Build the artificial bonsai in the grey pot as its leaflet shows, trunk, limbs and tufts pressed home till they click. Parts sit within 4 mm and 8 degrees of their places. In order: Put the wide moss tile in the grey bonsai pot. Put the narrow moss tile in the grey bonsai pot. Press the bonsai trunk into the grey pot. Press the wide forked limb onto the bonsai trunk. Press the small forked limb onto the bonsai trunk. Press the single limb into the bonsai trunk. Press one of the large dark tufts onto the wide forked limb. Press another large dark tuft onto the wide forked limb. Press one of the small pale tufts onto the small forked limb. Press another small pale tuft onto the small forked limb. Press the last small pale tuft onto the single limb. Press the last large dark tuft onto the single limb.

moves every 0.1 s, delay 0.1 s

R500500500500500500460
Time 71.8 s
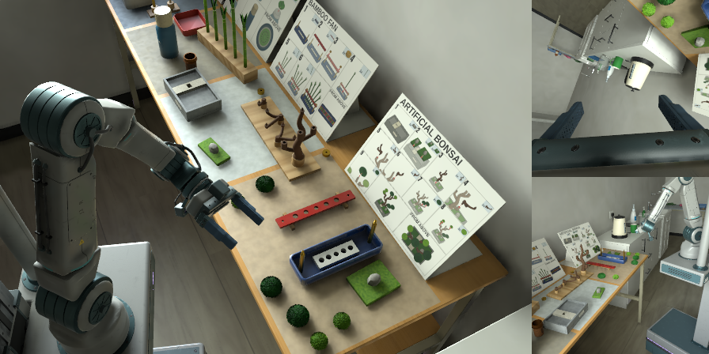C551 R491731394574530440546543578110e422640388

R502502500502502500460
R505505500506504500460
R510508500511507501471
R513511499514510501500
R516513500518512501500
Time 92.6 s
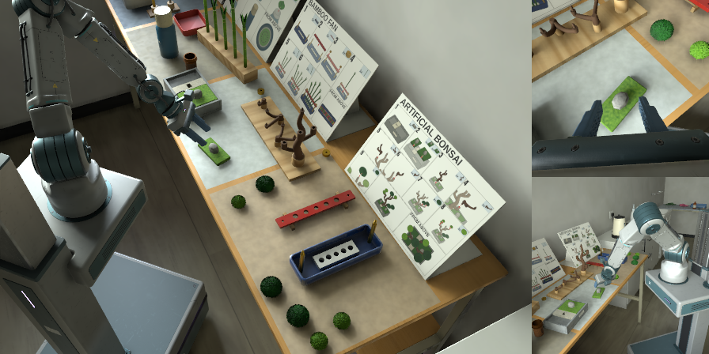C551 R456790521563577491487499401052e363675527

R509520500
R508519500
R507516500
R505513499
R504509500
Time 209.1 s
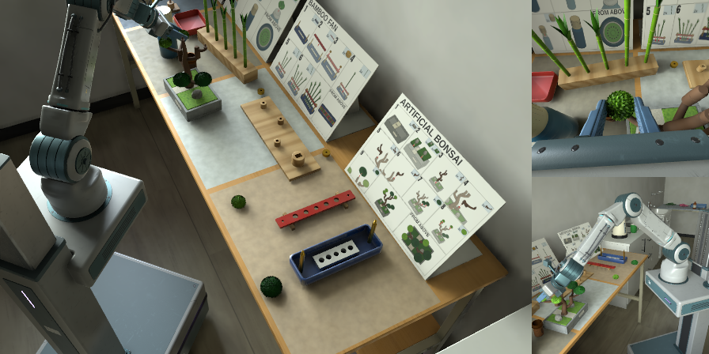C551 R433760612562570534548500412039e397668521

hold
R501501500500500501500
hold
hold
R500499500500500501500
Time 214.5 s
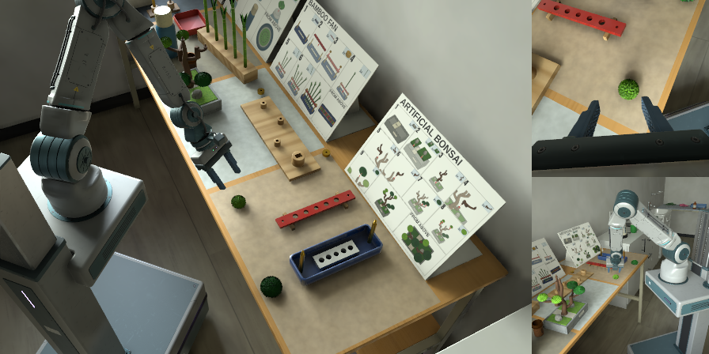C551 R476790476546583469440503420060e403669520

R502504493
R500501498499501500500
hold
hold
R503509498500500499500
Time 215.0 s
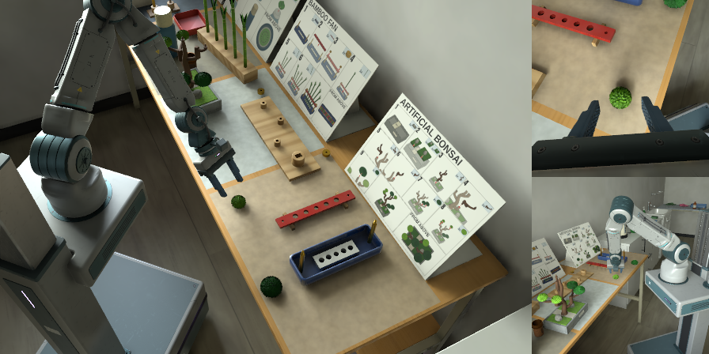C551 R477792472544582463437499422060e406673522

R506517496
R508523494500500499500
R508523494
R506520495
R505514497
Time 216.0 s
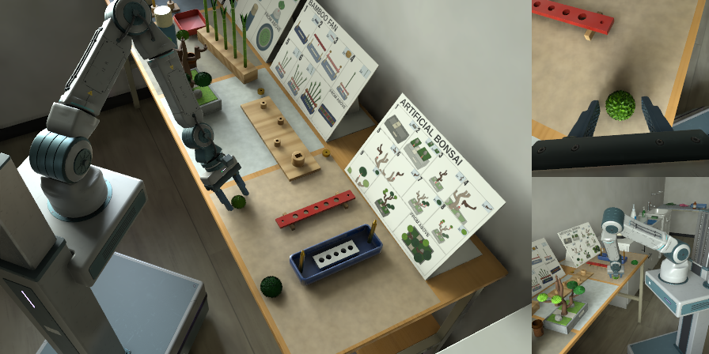C551 R481804469545581463437500423060e415686527

R500500500500500500460
hold
R500499500
R500493500
R500486500
R500480500
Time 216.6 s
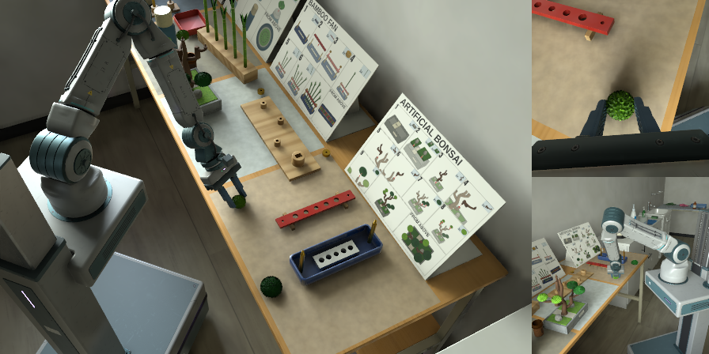C551 R481803469546581463437500422039e414685527

R500478499
R500485500
hold
hold
hold
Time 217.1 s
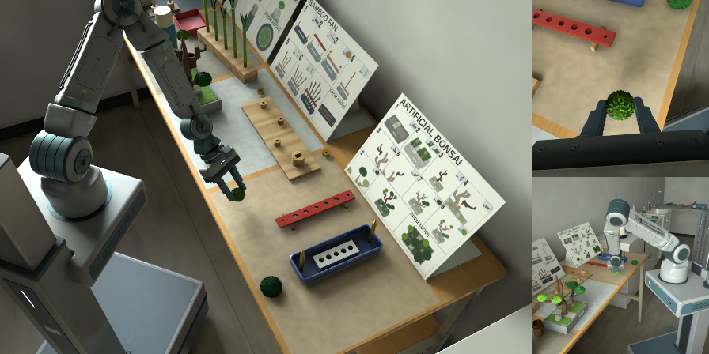C551 R481796469545581463437500422039e411677523

R498495510500496500500
R496489521500491500500
R493484531500487500500
R492481536500485500500
R492479542500482500500
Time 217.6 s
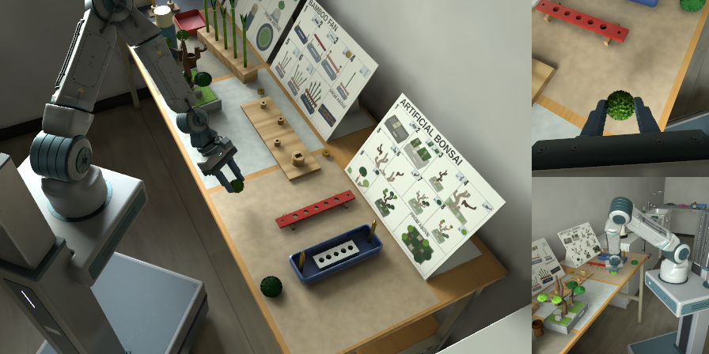C551 R479792477549581468446500416039e404674523

R491478545500481500500
R490477546500481500500
R490477546500481500500
R490477546500480500500
R490477546500480500500
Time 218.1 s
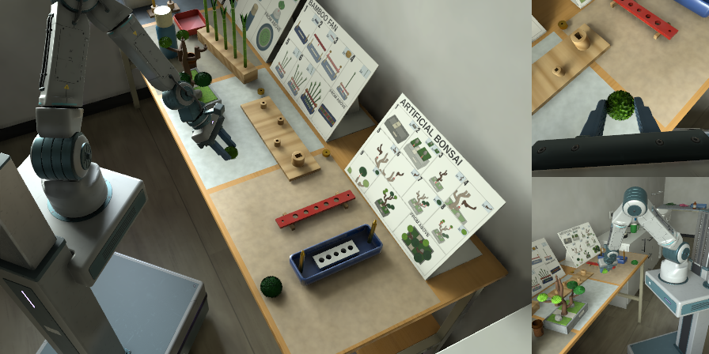C551 R475780500557581486476500403039e388663518

R489477546500481500500
R489477546500481500500
R489477547500480500500
R489477546500480500500
R488477546500481500500
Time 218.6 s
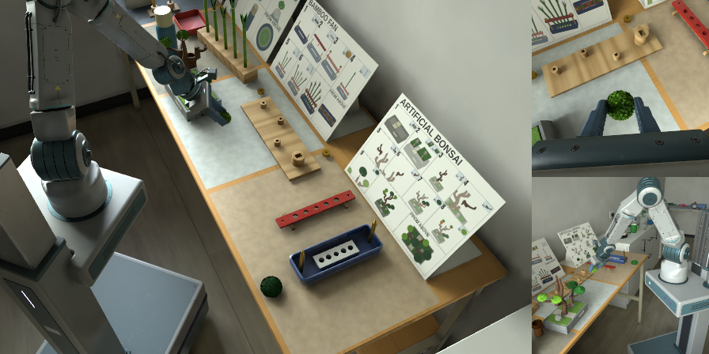C551 R470768524558581506511499401039e380653507

R488477546501481500500
R489476546501481500500
R489476546500480500500
R488477546500480500500
R488477546500480500500
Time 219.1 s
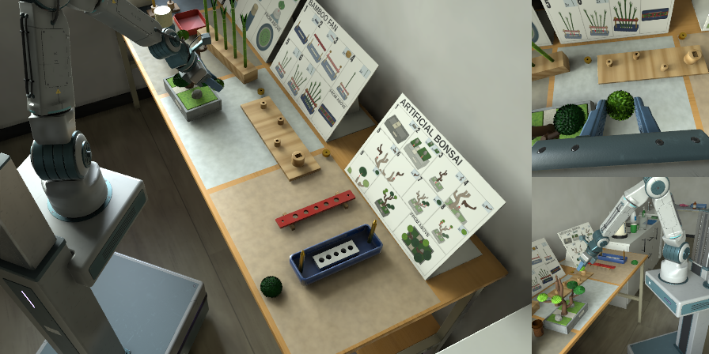C551 R464756548553581526545500411039e383646495

R487477545500481500500
R487477545500481500500
R487479545501481500500
R488480544501481501500
R488484539500483501500
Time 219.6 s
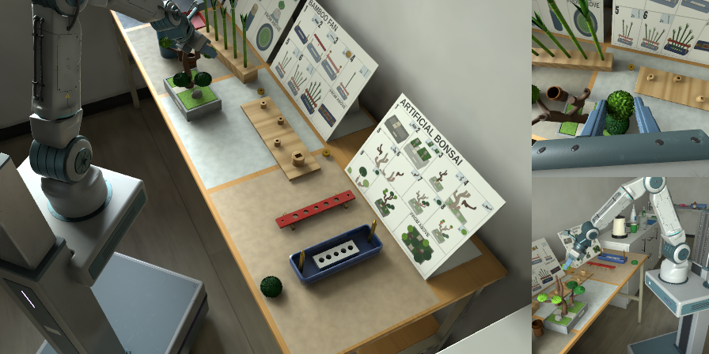C551 R458744572541581542572499431039e395644488

R490490533500485500500
R493503521500490500500
R497511510
R499510503
R499504501
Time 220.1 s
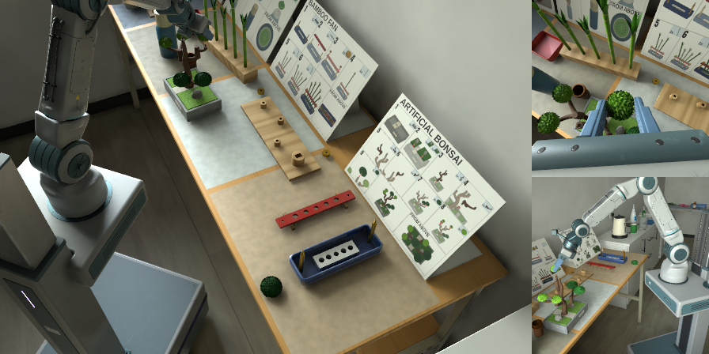C551 R454742586531581550585500448039e404647490

R500501499500499500500
hold
hold
R499500500
R499502500
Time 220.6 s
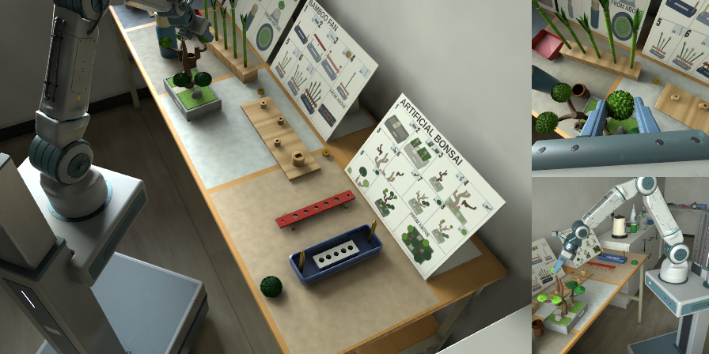C551 R454743586530581550586500449039e404647490

R500505500501501500500
R500506499
R500506499
R500505499
R500506500
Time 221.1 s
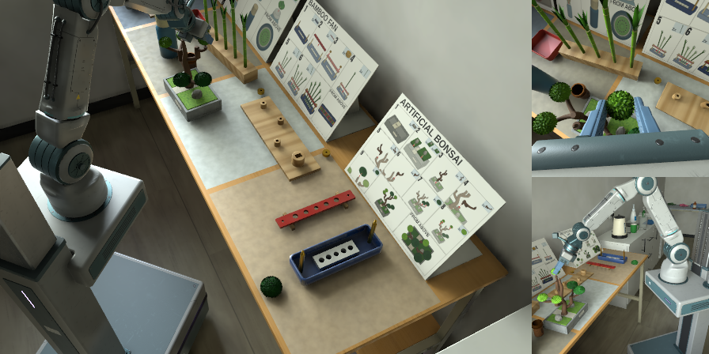C551 R454745586531581551586500448039e404647491

R500506500
R500505500
R500505500
R500505500
R500506500
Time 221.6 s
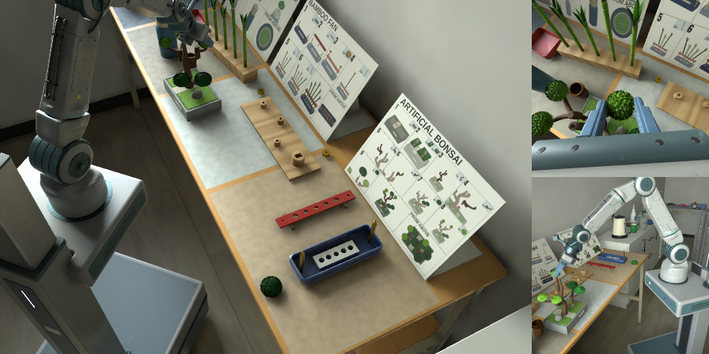C551 R454748586531581551585500448039e404648493

R500506500
R500507500
R500509500
R500511500
R500513500
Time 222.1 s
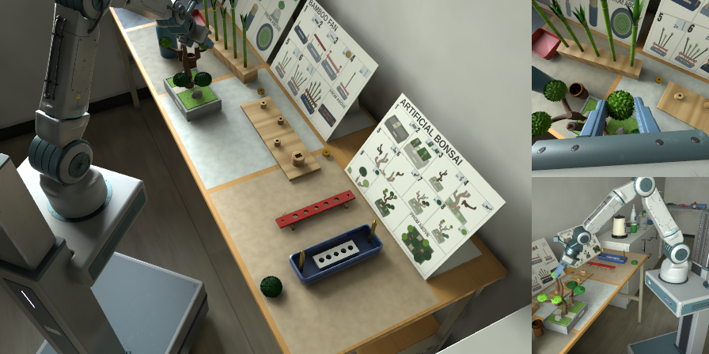C551 R454749586531580552585500448039e404649494

R500500501499500500500
hold
R500501501499500501500
hold
hold
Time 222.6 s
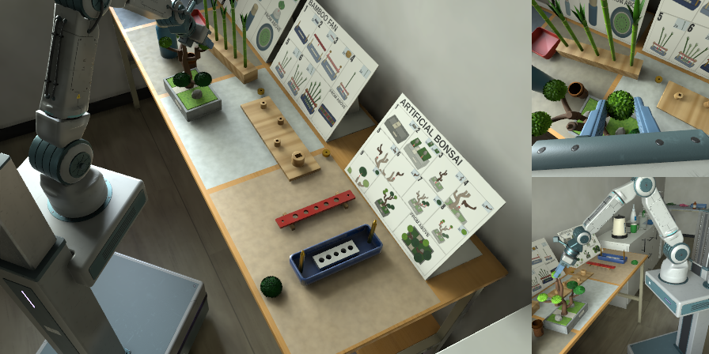C551 R454749586531580551585500448039e404649494

hold
R500499500
R500497500499500500500
hold
hold
hold
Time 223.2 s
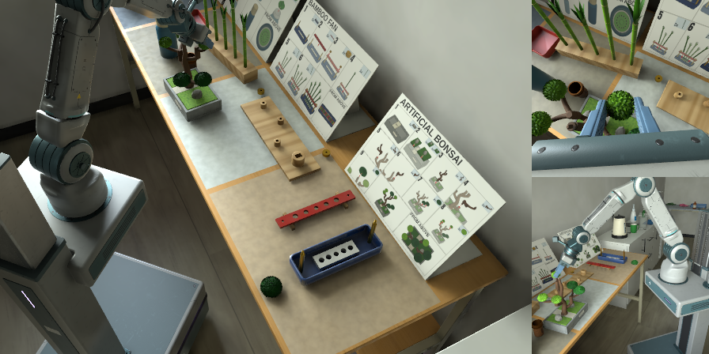C551 R454749586531581550585500448039e404649494

R500500500
hold
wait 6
R500500500500500500514
hold
hold
